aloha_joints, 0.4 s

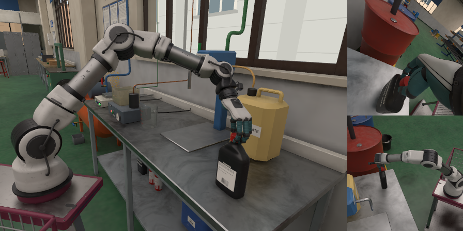R joints 37 41 -45 82 -10 57 81, 454 -738 215, 0 0 -100, -85 -53 0, 25, tips 17 26 124, 23 62 124, 3 71 125, -13 63 122. Camera -250 -627 508, 94 16 -31, 18 -98 3
[0.644, 0.710, -0.784, 1.431, -0.175, 0.996, 1.418, 0.26, 0.017, 0.026, 0.124, 0.023, 0.062, 0.124, 0.003, 0.071, 0.125, -0.013, 0.063, 0.122]

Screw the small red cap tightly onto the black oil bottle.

[0.657, 0.789, -0.811, 1.344, -0.114, 1.146, 1.554, 0.11, 0.019, 0.063, 0.108, 0.021, 0.043, 0.117, 0.004, 0.058, 0.121, -0.012, 0.057, 0.119]
